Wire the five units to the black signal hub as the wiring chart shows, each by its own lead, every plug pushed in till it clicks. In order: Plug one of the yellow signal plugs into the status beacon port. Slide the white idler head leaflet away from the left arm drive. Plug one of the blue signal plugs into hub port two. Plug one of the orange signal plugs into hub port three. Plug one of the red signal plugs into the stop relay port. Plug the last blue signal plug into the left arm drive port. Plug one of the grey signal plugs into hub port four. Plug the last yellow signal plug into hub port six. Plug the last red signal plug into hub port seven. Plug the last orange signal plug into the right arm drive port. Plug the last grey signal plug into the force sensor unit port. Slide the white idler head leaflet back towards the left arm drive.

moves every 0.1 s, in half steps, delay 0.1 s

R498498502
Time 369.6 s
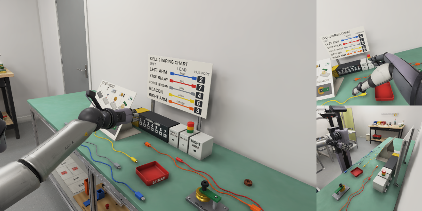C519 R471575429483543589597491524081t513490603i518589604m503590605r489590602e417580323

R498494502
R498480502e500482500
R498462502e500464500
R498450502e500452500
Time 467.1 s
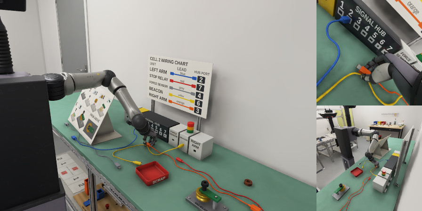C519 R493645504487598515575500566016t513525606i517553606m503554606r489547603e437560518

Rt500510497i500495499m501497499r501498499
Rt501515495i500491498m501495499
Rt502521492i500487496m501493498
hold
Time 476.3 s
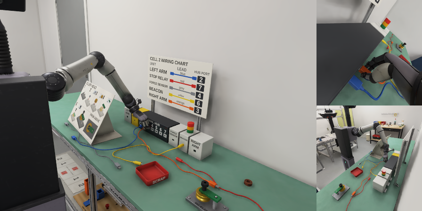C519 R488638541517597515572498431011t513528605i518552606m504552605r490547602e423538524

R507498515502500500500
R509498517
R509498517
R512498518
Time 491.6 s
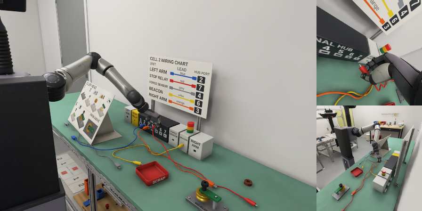C519 R501622509505600503600495502010t513526604i518550605m503547605r490542601e418537527

hold
hold
R488500512500506500500
R477504529500516500500
R461506550502526502500
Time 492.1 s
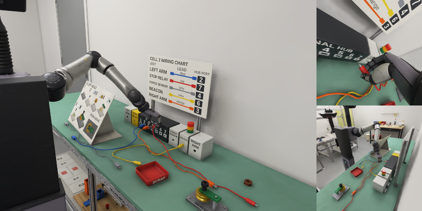C519 R500622510505600502600495499010t513526604i518550605m503547605r490542601e417536527

R449508565504534501500
R443506574504540501500
R441506576504542501500
R441506578504542501500
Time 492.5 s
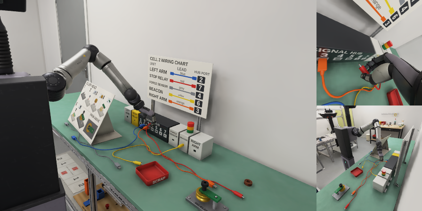C519 R492623522505600504598496478010t513526604i518550605m503547605r490542601e417524520

R439508577504542501500
R437510577504542501500
R435510577505542503500e507514507
R435508577503538504500e506520511
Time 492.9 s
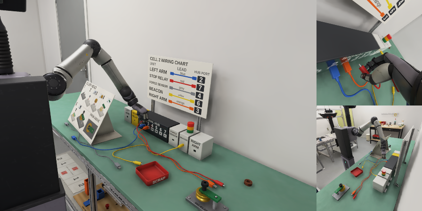C519 R482625536506600505589498454010t513526604i518550605m503547605r490542601e418523519

R435506577503530504500e501522514
R433504578502520502500e490524520
R429502578e482522524
R432504574e480524524
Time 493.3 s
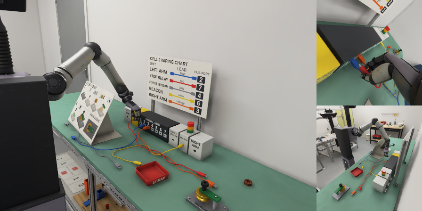C519 R472626548505600506580500440010t513526604i518550605m503547605r490542601e418526521

R441510564e482528524
R461522544
R481534528
R494544513
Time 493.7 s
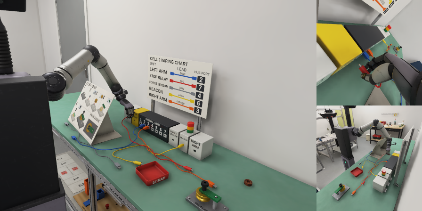C519 R462628560505600506579499439010t513526604i518550605m503547605r490542601e415531525

R501548508
R503540504
R502528502
R500514500
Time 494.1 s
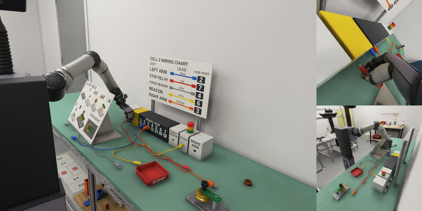C519 R461636563505600506579500439010t513526604i518550605m503547605r490542601e415538528

R500504498
hold
hold
R500498498500502500500
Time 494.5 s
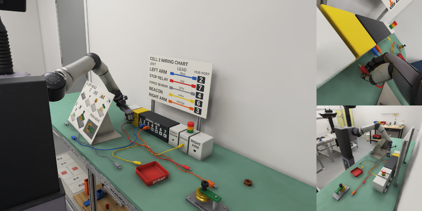C519 R462638563505600506579500439010t513526604i518550605m503547605r490542601e415540529

R500498498504498497500
R502496500510492490500
R504494501512490488500
R507494503508492490500
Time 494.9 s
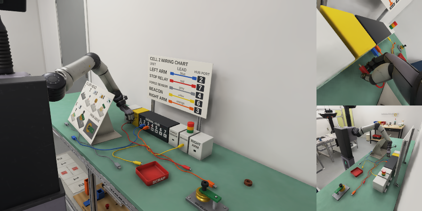C519 R462638563508599510581499441010t513526604i518550605m503547605r490542601e413538529

R507498505
R509500504e512506498
R507500505
R505498505
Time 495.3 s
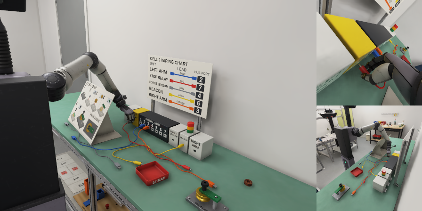C519 R464638564511599512582498443010t513526604i518550605m503547605r490542601e413539529

R503496504
R503498504
R505498503
R505498503
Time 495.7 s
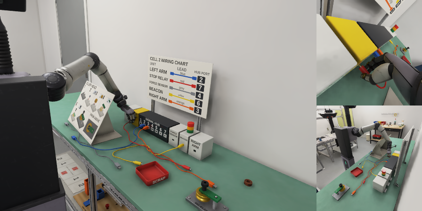C519 R464638565510599512582498443010t513526604i518550605m503547605r490542601e414540529

R505496505
R505498505
R500498500
R498498498
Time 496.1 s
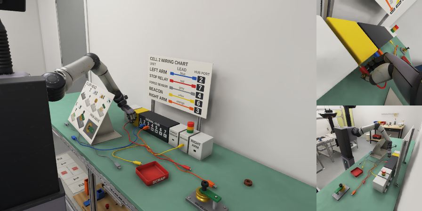C519 R465638565510599512582498443010t512526604i518549605m503547605r489542601e414540529

Rt503518494i499491497m500495498
hold
hold
hold
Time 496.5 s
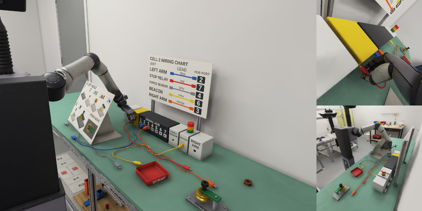C519 R465638565510599512582498443010t512526604i517550605m503548605r489542601e414540529

hold
R500498500t503526489i499486494m501492496r501498499
R500498502502500500500t504528488i499484494m501491496
R503498504t504529487i500484493m501490496
R505498505
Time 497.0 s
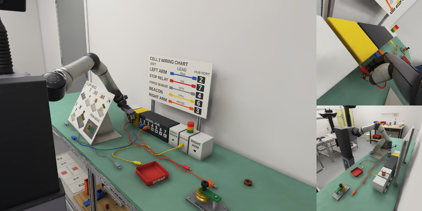C519 R465638565511599513582499443009t512527604i517550605m503548605r490542601e414540529

R505498507t504529487i500483493
R506498509
R506498511
R508498511
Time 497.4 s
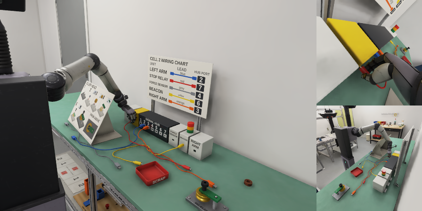C519 R466638566510599513582499443009t511527604i516549605m503548606r490543601e414541529

R498500500
hold
hold
R498498500500500500500
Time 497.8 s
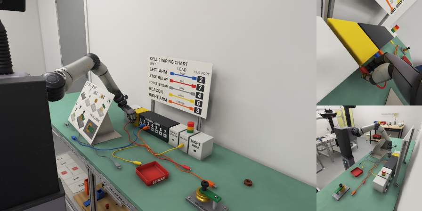C519 R465638566511599513582499443009t511527604i516549605m503548606r490543601e414540529

hold
Rt505530487i500483493m501489495r500498499
hold
R498498502
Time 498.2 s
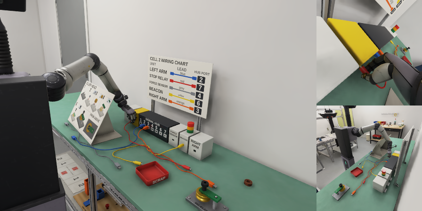C519 R465638566510599513582499443009t511527604i515549605m504548606r490543601e414540529

R501498506
R503498507
R506498509
R508498511
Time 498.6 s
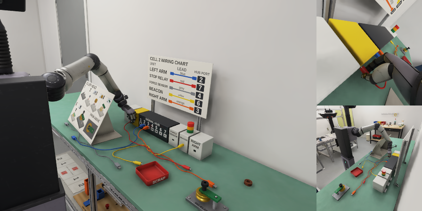C519 R465638566510599512582499443009t511527604i514549605m504548606r490542601e414541529

R508498513
R511498514
R511498516
R512498518t507530486i503482492
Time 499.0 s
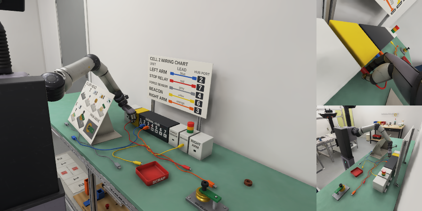C519 R466638567510599512582499443009t509527604i513549605m504548606r490543601e415542529

R511500514
R513500516
R514500520
R516500521
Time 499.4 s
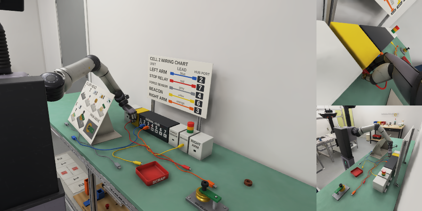C519 R467638567510599512581499442009t509526604i517549605m504547606r490542601e416543529

R503504504500500500500
R501502504502498500500
hold
hold
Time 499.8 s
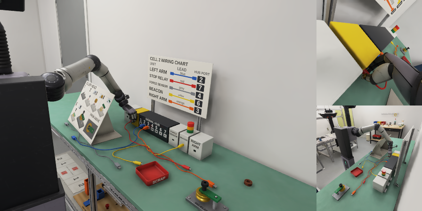C519 R467638567510599512581499442009t509526604i518549605m504547606r490542601e415542529

hold
hold
R499498504502498498500
R494498501
R491498498
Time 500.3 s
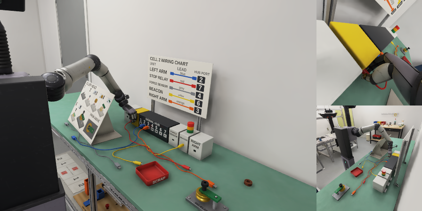C519 R467638567510599512582499442009t510526604i518549605m504547606r490542601e415542530

R491498496
R491498496500498500500t504530486
hold
hold
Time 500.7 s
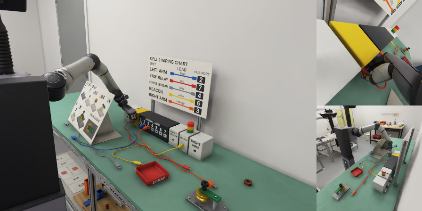C519 R466638567511599513582498443009t511527604i518550606m504548606r490542601e414541530

R498496498
hold
hold
hold
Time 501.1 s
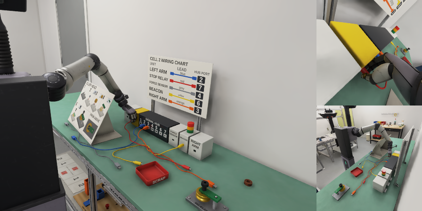C519 R466638567511599513582498443009t511527604i518550606m504548606r490542601e414541530

R498498498t502529487m500488494
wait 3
Rt502528488i498483492m500489494
Rt500514496i499491497m500495498r500499500
Rt500499500i501500500m499500500r500501500
Rt500499500i502502500m500502500r500502500
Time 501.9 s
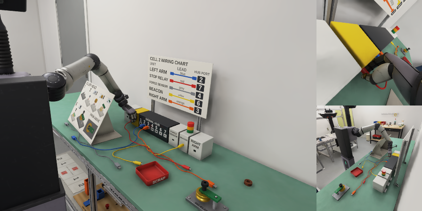C519 R466638567510599513582498443010t510526604i516550605m505548606r490542601e414541530

Rt500498500i501503500m500503500r500503500
Rt500497500i501503500m501504500r500504500
Rt501494499i501506499m500508499r500511500
Rt501496500i500505500r500511501
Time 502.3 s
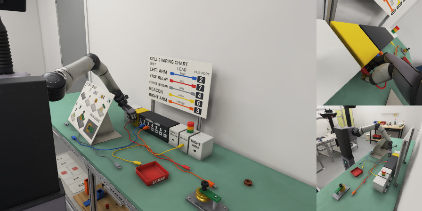C519 R466638567510599513582499443017t511523605i518554606m505552606r490546601e414541530

Rt501499500i499503500m499504499r500509501
Rt501501500r500505501
hold
R497492496t501499500i500501500m499502500r500503500
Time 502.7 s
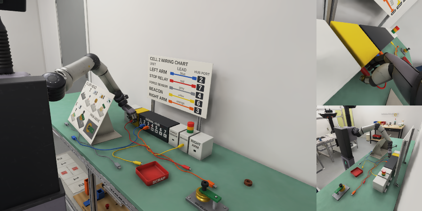C519 R466638567510599513582498443024t512521604i518558606m504557605r490557602e414541530

R493482497
R493464495
R493446493
R499432482500496498500
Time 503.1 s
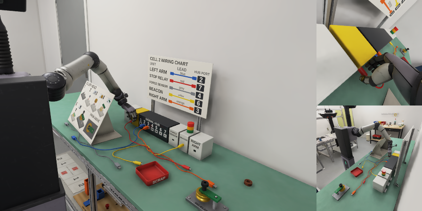C519 R465633566510599513582499443026t513520604i518559606m503559605r490559602e413536528

R504426469498492498500
R514426446497484496500e489426463
R524432422495476495500e486424458
R532438402493470493500
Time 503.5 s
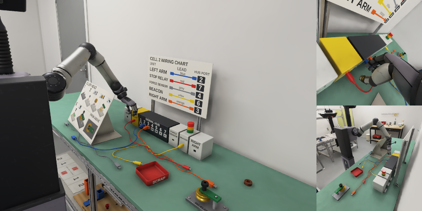C519 R467620558511599512587496451026t513520604i518559606m503559605r490559602e410523523

R539440391491466494500
R540442387491466494500
R539442385490464492500e451460479
R539444383490464492500e434488504
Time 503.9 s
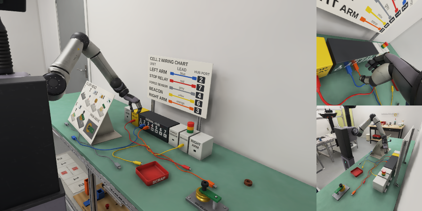C519 R474611541513599510594491468026t513520604i518559606m503559605r490559602e405515518

R539446381491464494500e409540548
R537446383489466496500e414586573
R536442389491464494500e454594570
R537440391491464494500e508570543
